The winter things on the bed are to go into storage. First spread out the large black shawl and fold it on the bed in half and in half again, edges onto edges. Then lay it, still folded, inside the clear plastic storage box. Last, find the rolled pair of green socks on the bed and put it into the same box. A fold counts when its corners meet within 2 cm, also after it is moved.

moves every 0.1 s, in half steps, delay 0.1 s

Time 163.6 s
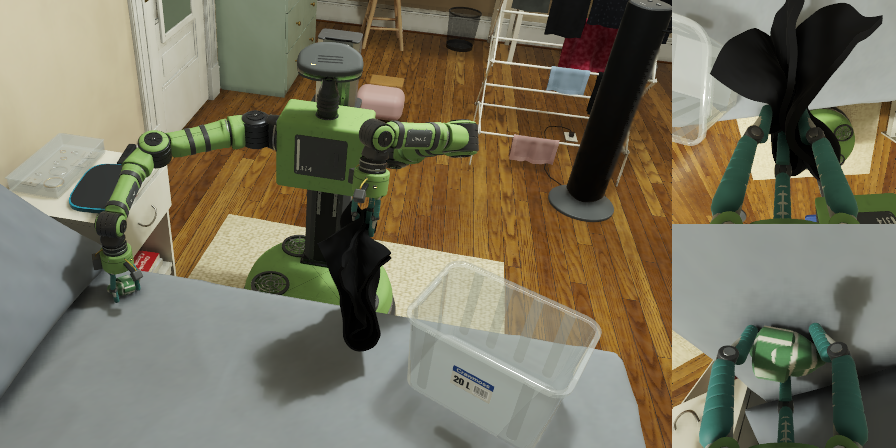C536 R365800580500600500484500401077e380721645 L528710549497597474402492480032e587674600

R500492500500500500460 L516432492482456510500
R501496502500500500471 L514432493482456510500
L513434491482456510490
L515434490483456507500e487466523
L518436490483454507490e485466524
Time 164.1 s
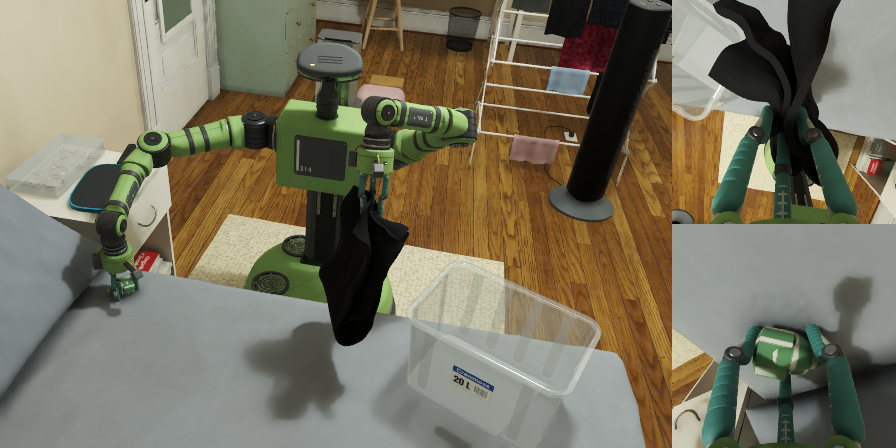C536 R365799580500600500484500401059e380720645 L531695547501593462414482452029e586668604

L519438489482454510490
L523442487482454510490
L529446485481456511500
L532452483481456511500
L534454482481456511500
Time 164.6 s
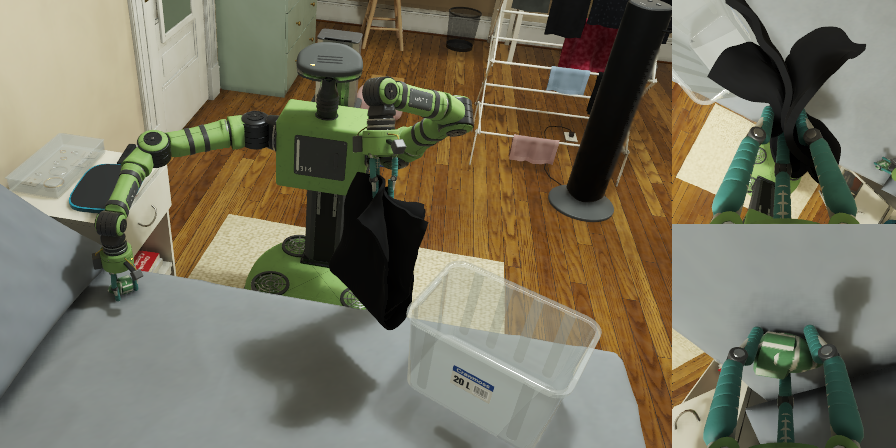C536 R365799580500600500483500401053e380720645 L537683544509588453434470431028e583663608

L535456481481456511500
L537456483481456511500
L537454483479456512500e492482517
L537454483479454512500
L537456483478454510500
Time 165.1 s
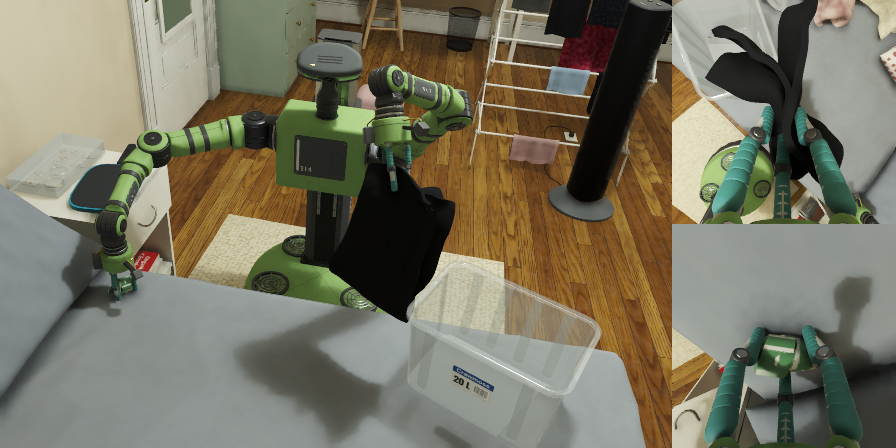C536 R365799580500600500483500401050e380720645 L544674540518582445461455420027e582660611

L538458482480456509500
L543462478480456509500
L551466475478456510500
L560474471476456511500
L570482468475458510500e511502505
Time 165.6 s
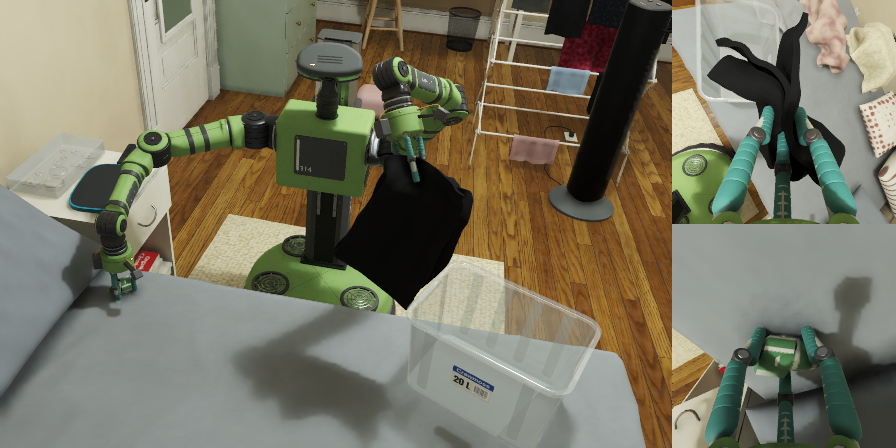C536 R365799580500600500483500401048e380720645 L554666536531575442490441420027e580658612

L576488463475458510500e512504504
L580490461474458508500
L580490461474458508500
L580492461474458508500
L581492462472460509500
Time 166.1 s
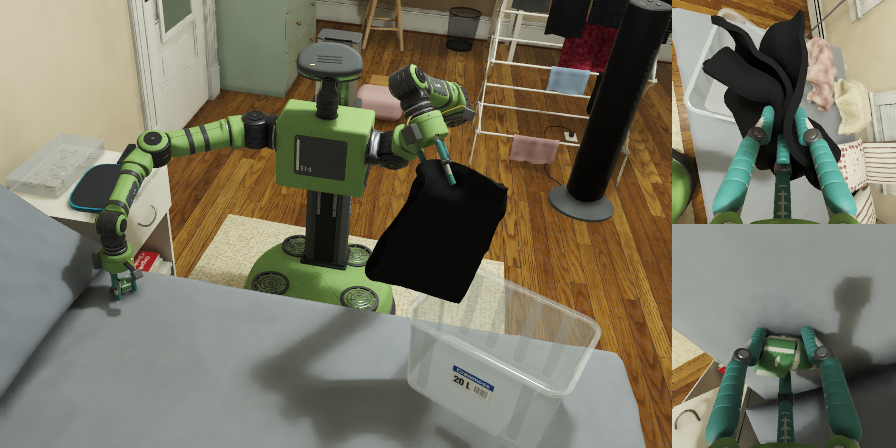C536 R365799580500600500483500401048e380720645 L570664527544567440517429432027e582660611

L582492461472460509500
L586492459471460510500
L592494455471460510500e496514483
L597496454471462510500e496520476
L597496454471464510500e494526470
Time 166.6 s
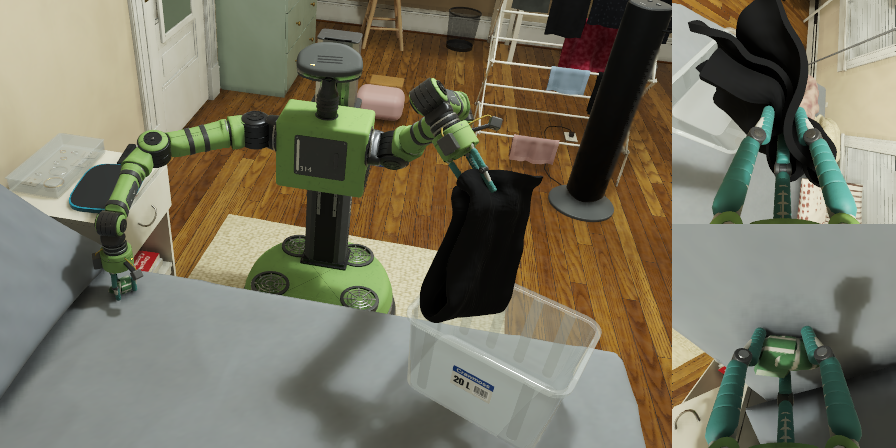C536 R365799580500600500483500401048e380720645 L589663518556559442539420455027e582663607

L590496459472466509500e492528467
L573498465477472508500e487520470
L553498474482478505500
L529498485
hold
